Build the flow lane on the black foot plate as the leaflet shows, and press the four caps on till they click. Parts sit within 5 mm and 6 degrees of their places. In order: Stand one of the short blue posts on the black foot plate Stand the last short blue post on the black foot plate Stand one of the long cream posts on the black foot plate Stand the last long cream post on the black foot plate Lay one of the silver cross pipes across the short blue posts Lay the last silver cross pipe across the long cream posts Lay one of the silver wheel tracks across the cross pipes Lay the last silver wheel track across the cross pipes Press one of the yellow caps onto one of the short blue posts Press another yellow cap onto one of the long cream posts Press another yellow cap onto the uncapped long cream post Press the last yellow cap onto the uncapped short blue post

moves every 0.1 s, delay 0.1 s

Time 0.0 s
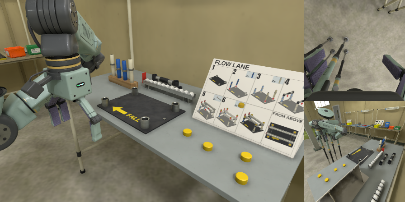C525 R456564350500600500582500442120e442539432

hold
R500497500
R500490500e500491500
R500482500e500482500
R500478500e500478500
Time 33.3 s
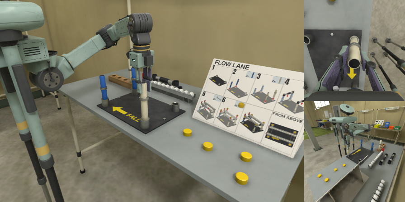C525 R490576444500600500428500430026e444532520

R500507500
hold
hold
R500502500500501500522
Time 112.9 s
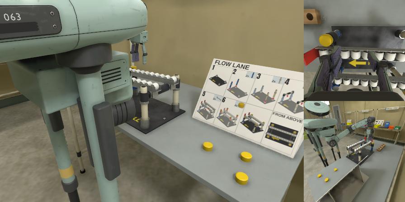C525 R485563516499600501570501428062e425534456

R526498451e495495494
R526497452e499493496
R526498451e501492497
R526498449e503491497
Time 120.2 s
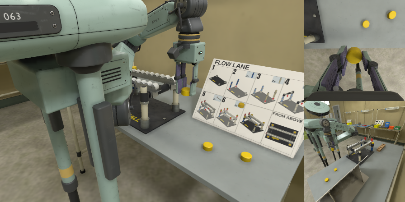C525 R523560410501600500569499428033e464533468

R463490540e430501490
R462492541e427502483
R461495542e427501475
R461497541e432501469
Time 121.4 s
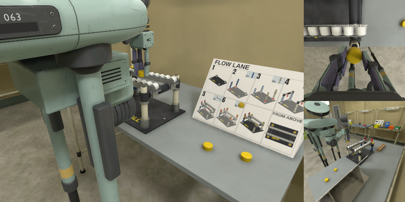C525 R490557443500600500569500428033e408534443

hold
R501510500500499500500e495497493
R501520500e491495488
R501523500e491500491
R501521501e494507498
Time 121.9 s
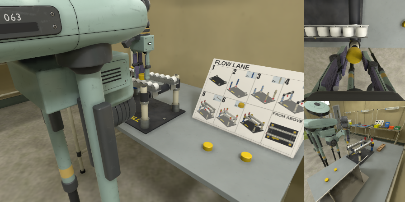C525 R490561443499600500570500428033e407533440

R500517501e496509501
R500513500e497507501
R500511500e498505500
R500511500
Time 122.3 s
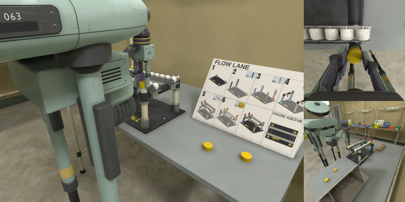C525 R490569444500600500570500428033e405536440

R500510500
R500508500
R500504500
R500502500
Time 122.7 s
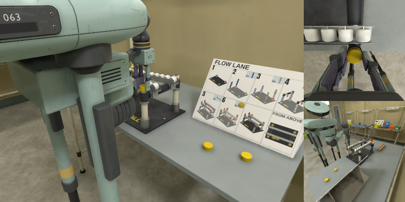C525 R490572444500600500570500428033e404537440

R500499500
R500497500
hold
hold
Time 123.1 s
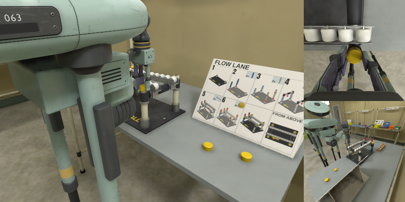C525 R490571444500600500570500428033e404537440

hold
R500501500
R500504500500500500522
hold
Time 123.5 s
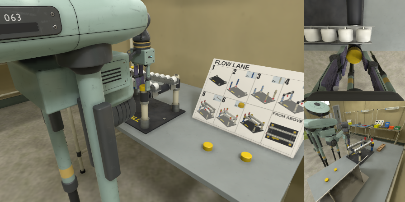C525 R490572444500600500570500428035e404538440

hold
hold
hold
hold
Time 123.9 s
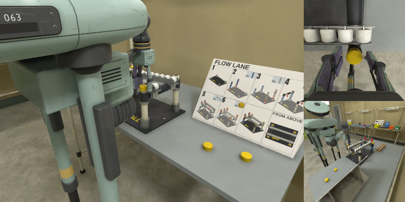C525 R491572444500600500570500428056e404538440

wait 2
R501489500500500500506
R504478500
R518473498
R534474496e534475519
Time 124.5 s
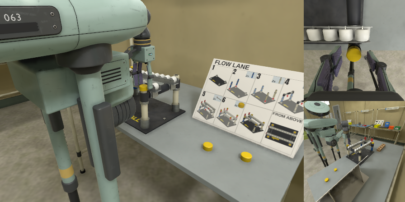C525 R491568444500600500570500428062e406535441

R546483495e549485533
R551495494e554494537
R553504493e553492529
R552510493
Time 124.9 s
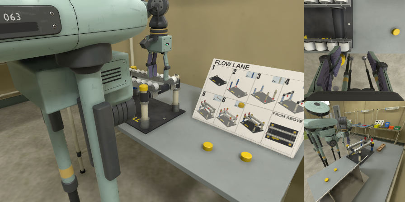C525 R512561442499600500570500428062e430527456

R551515493e550497519
R550518494e551506520
R547524495e546507516
R541530495e541514515
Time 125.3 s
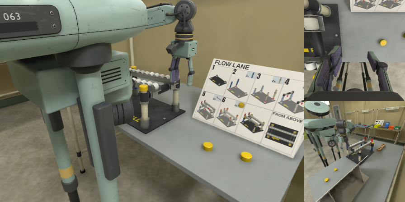C525 R534567439499600500570500428062e452526463

R531535497e533525517
R519536498e520525513
R509530499
R503520500
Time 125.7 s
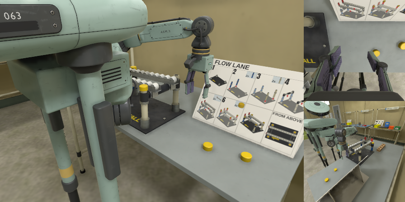C525 R545581438499600500570500428062e462535469

R500510500
hold
hold
hold
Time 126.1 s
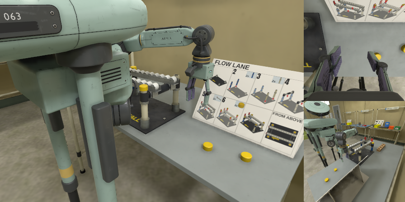C525 R545585438500600500570500428062e462536469

hold
B492498500
B479493500
B465488500
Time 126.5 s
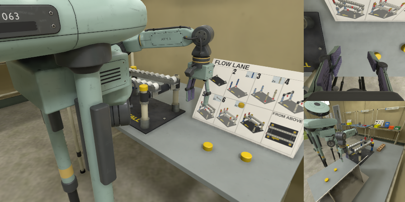C525 R545586436500600499570500428062e461536468

B454485500
B447483499
B444482499
R500500500 B445482499
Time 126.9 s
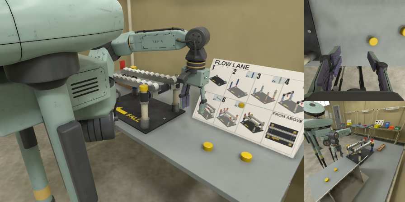C525 R534585414500600500570500428062e450536445

B452484500
B462487500
B476492500
hold
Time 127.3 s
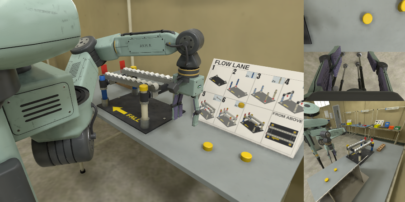C525 R526585397500600500570500428062e443536429

hold
hold
hold
hold
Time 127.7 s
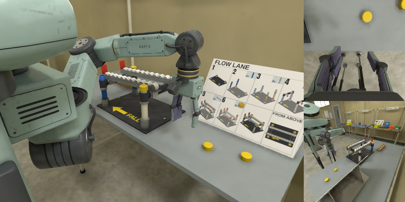C525 R527585398500600500570500428062e443536429

hold
hold
R509503498
R520506497
R533510495
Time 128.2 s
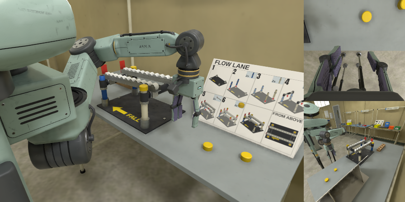C525 R529586397500600500570500428062e447537429

R541513494
R545514493e545502496
R548514493e546502493
R548514492e544505492
